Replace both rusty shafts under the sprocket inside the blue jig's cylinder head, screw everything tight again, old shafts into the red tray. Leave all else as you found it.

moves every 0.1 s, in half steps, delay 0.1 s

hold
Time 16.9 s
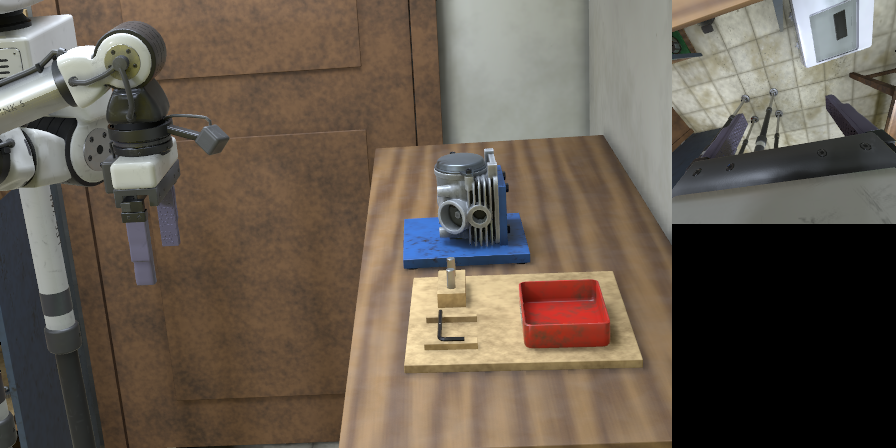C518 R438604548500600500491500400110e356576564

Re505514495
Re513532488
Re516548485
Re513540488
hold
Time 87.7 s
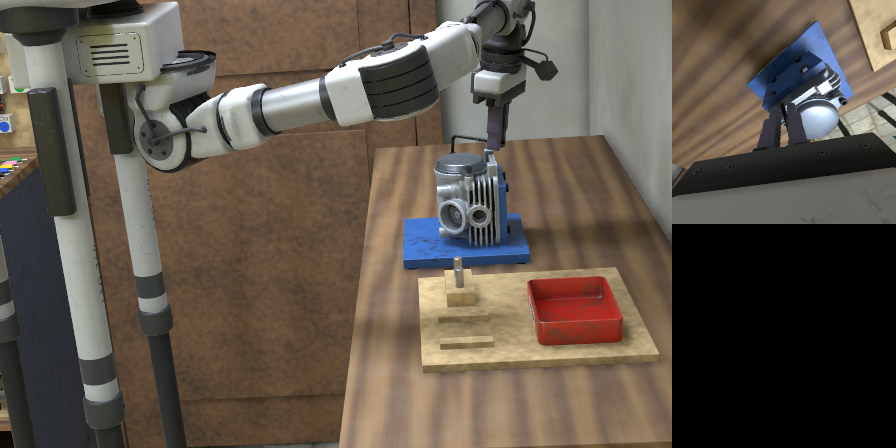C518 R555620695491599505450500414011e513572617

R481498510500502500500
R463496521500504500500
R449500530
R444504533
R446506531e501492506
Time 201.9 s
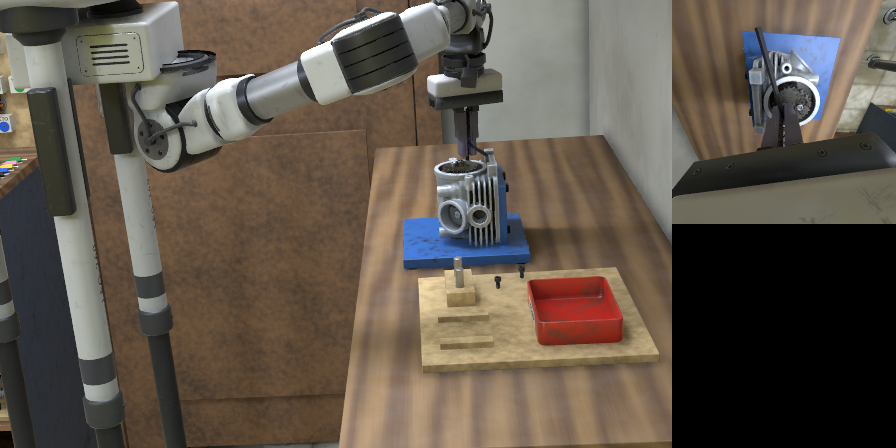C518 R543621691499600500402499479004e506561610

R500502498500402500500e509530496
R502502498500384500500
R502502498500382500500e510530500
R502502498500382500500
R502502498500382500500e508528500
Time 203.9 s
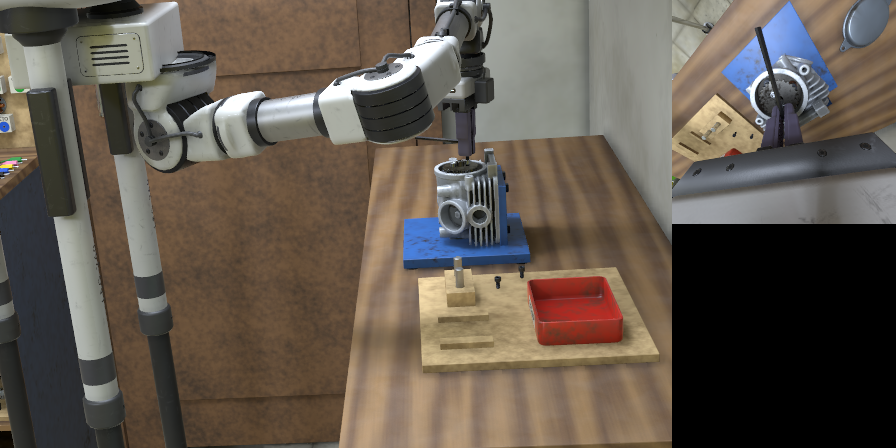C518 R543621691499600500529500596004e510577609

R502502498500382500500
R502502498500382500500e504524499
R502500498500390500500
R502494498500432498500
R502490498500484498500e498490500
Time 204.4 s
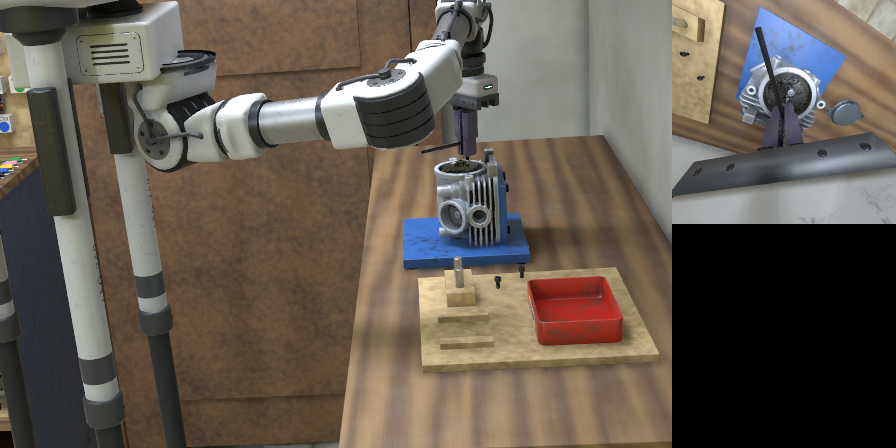C518 R543621691499600500432500574004e511581610

R500490498500544500500e488446497
R500496500500592500500e484436497
R500498502500614500500
R500500502500618500500e492470500
R500500500500618500500
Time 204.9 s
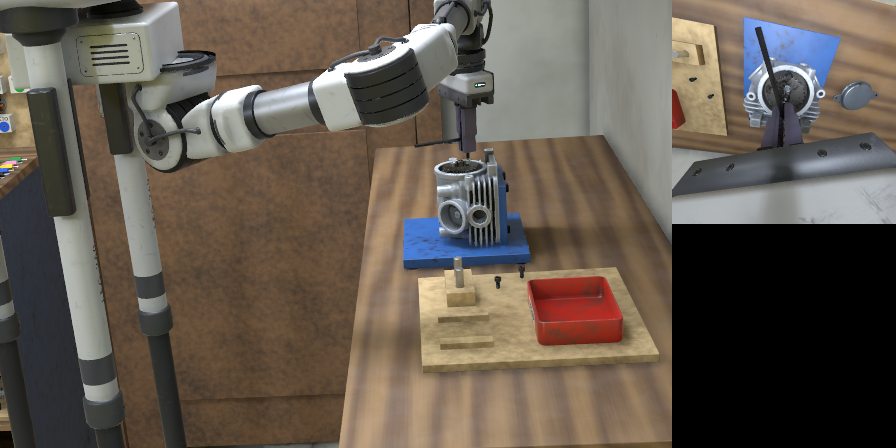C518 R543619691500600500479500598004e509571609

R500498500500618500500
R500500500500618500500
R500500500498616500500
R500500500500616500500e491468504
R500500500500618500500e494482501
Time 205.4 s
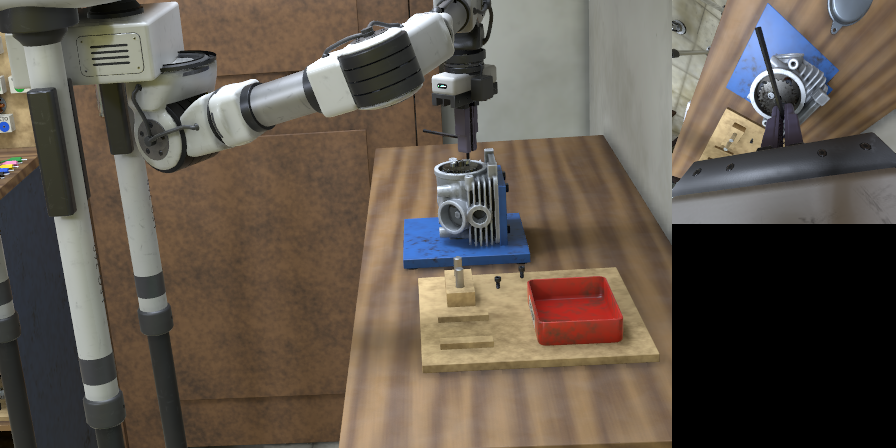C518 R543619691500600500577501563004e507565610

R500500500500618500500e498496500
R502500500500618500500
R502500500500618500500e502504500
R500498500500618500500
R500500500500618500500e502506500
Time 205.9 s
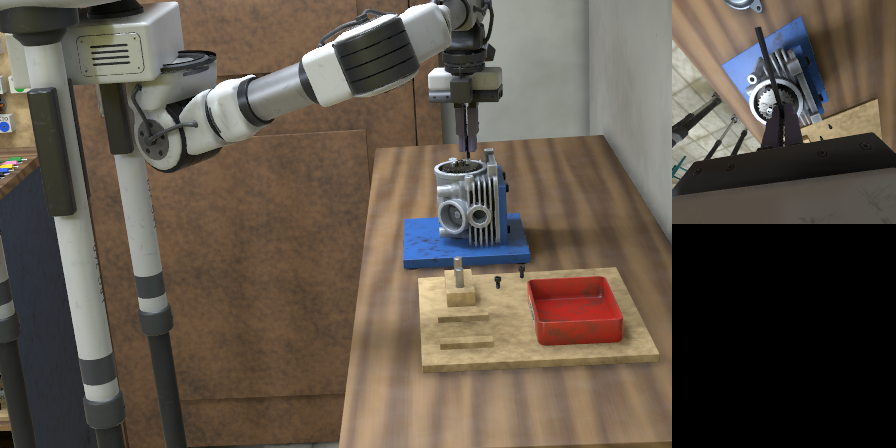C518 R543619691499600500586501450004e506562610

R500500500500618500500
R500500500500616500500
R500500500500616500500e498492502
R498500500500618500500e505514497
R500500498500618500500
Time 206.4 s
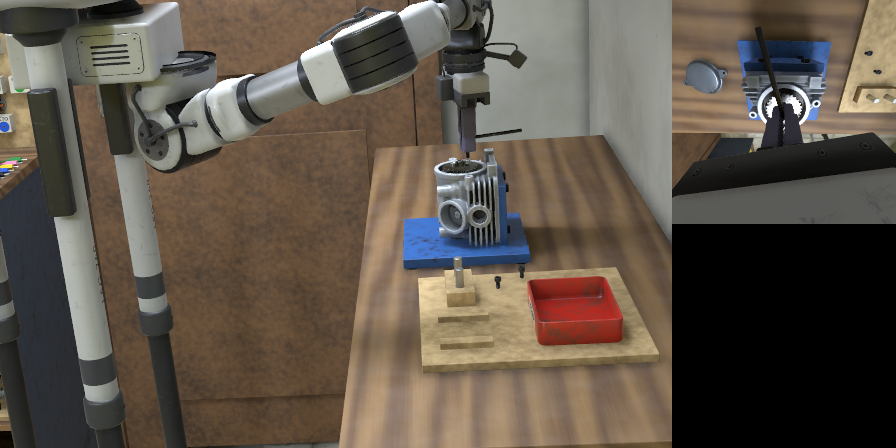C518 R543619691500600500506500400004e506561610

R500500498498618500500e500498500
R498500500498618500500e500502500
R498500502500618500500
R500500500500610500500
R500502500500568500500
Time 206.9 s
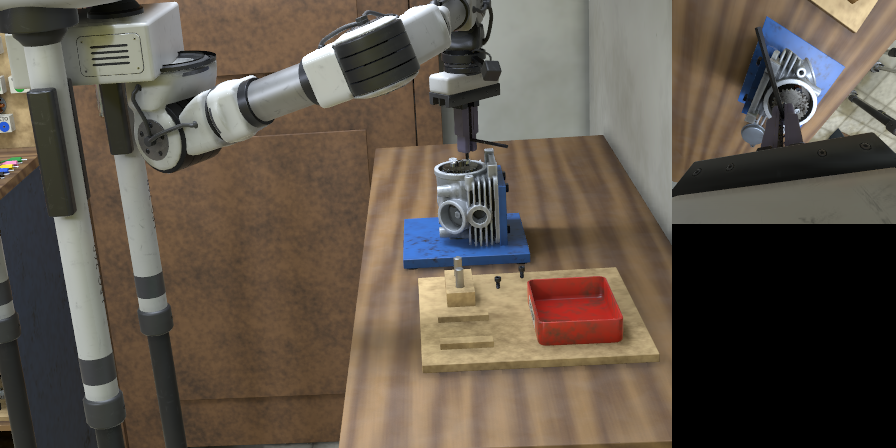C518 R543619691499600500409499460004e505560610

R500504500500524498500
R500508500
R500508500500500500500
R500506500
hold
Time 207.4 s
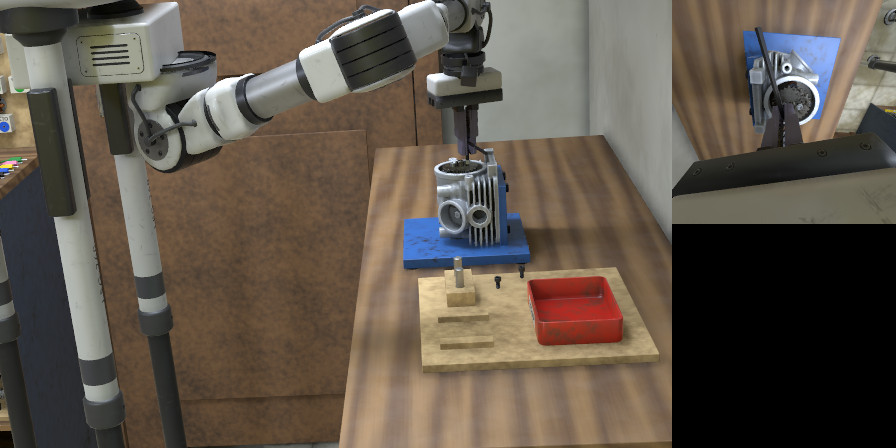C518 R543621691500600500402500479004e505560610

hold
R500502500500452500500e504510499
R502502500500402500500
R502502498500384500500e509530496
R502502498500382500500
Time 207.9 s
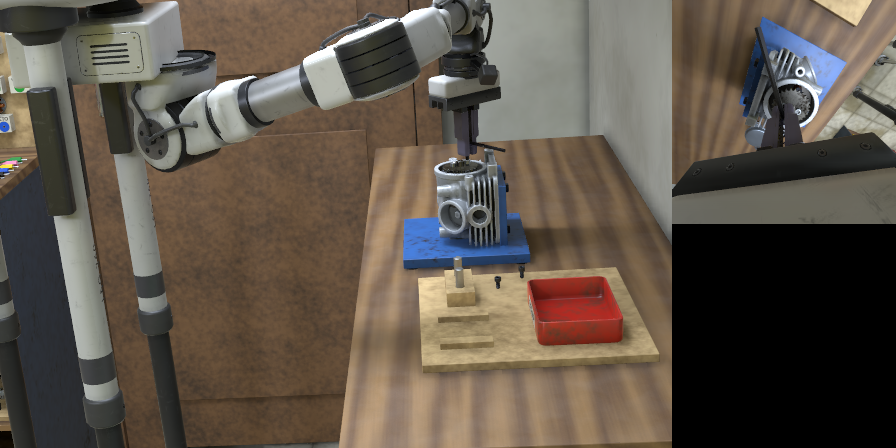C518 R543621691500600500429500429004e507564609

R502502498500382500500
R502502498500382500500e510528502
R502502498500382500500
R502502498500382500500
R502502498500382500500e508528502
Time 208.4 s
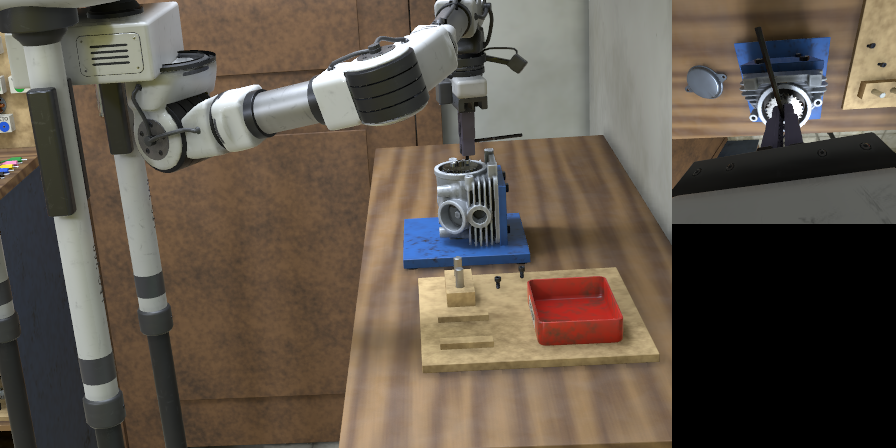C518 R543621691499600500521500402004e509571609

R502502498500384500500
R502502498500384498500e504518501
R502502498500382498500
R502502498500382498500e498492500
R502502498500382500500e498484502
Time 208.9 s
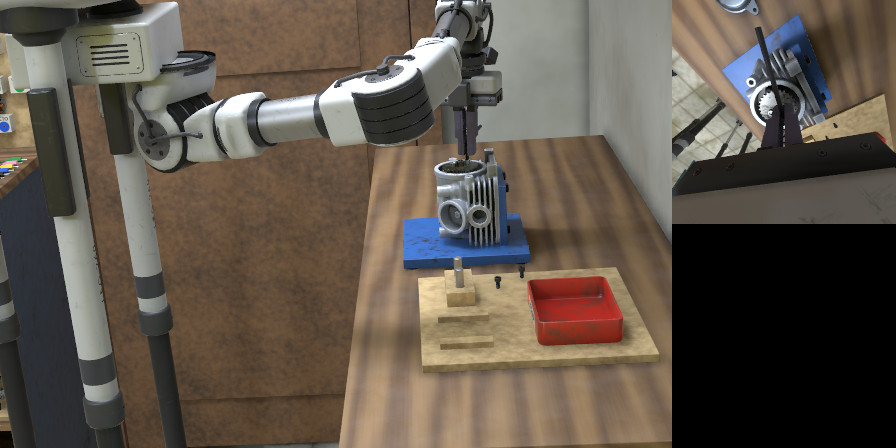C518 R543621691499600500597501474004e510578610

R502502498500382500500
R502502498500382498500e502510500
R502502498500384498500e496484499
R502502498500384498500
R502502498500382500500e502510500
